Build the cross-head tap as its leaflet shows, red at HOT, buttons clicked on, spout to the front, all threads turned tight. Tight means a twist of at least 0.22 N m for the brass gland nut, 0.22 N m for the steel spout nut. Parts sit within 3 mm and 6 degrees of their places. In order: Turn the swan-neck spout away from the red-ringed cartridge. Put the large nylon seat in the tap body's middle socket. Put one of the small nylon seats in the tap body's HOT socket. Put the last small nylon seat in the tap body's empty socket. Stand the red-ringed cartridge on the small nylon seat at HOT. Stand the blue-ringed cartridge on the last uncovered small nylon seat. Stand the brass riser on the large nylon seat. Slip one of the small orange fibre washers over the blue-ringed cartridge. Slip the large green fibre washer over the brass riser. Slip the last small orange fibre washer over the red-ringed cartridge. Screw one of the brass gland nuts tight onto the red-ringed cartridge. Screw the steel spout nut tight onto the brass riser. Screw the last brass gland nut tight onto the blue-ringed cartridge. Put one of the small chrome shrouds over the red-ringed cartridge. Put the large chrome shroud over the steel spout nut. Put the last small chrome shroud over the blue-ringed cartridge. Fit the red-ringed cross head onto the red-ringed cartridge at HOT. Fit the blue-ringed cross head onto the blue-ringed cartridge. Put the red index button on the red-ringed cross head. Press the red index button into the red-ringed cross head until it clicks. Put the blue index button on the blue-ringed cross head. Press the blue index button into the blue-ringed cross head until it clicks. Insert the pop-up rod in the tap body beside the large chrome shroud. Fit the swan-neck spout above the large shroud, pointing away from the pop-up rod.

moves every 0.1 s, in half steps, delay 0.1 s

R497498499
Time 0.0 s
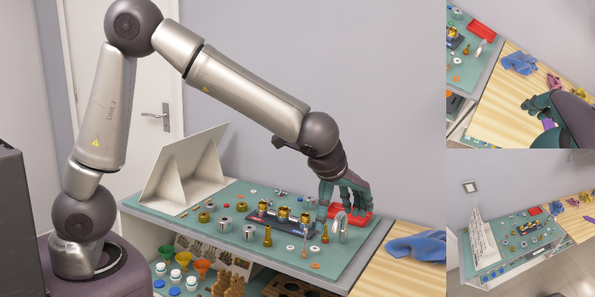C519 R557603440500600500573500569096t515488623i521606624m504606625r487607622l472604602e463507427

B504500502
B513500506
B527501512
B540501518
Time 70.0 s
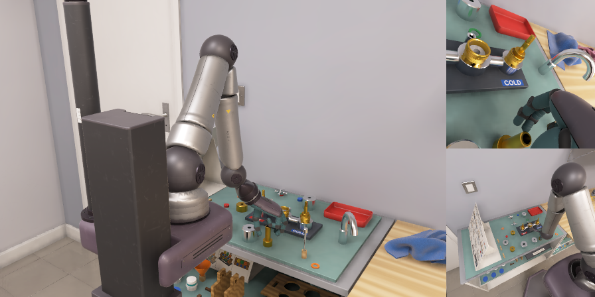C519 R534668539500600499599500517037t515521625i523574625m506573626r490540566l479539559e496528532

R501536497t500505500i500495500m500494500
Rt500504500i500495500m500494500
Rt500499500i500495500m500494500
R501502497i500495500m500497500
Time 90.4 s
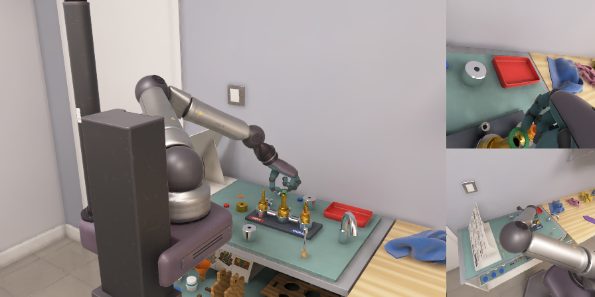C519 R551649574500600500600500508014t517526607i517566608m506544565r490543557l478541552e447557551

R500518496
R500530496t500502499i501496499
R501528497t500501500i500499500
R501518497t500499500i500501500
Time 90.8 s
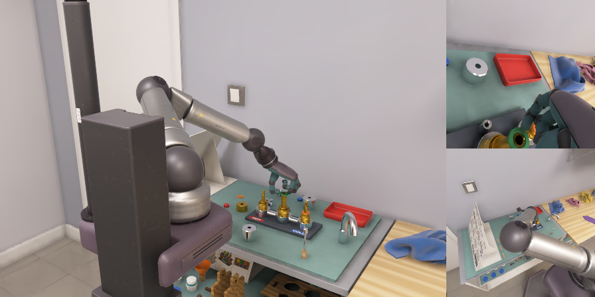C519 R551652573500600500600500508014t517526607i518566608m506544565r490543557l478541552e448558552

R499508498t500496501i500504500
Rt499494500i499506500e495510503
Ri499506500m500499504r500500502l500500502
Rt500498499m500500506r500497504l500500503
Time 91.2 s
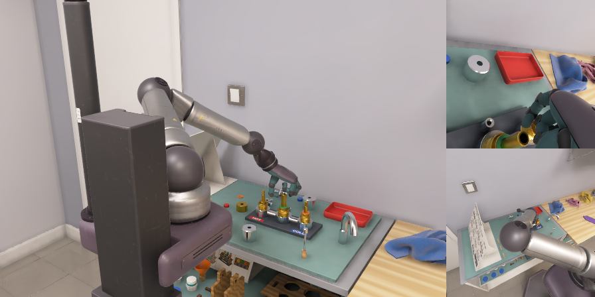C519 R551654573500600500600500508021t516521607i517571608m506544565r490543557l478541552e448559552

Rt500500499m500500506r500497504l501498505
Rm500500505r500500502l500499503
R499484498r500500502
R498460501m500500502r500500502l500500502
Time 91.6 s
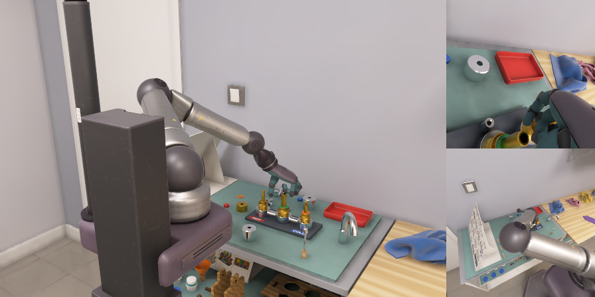C519 R551654573500600500600500508023t516520606i517573608m506543573r490541562l478540556e448560553

R487444520500492500500t500501500i500499499r500499504l501499503
R468446549500480500500m500500501r500500502
R448470581500470500500i500499500r500500502
R436502602500462500500e472500489
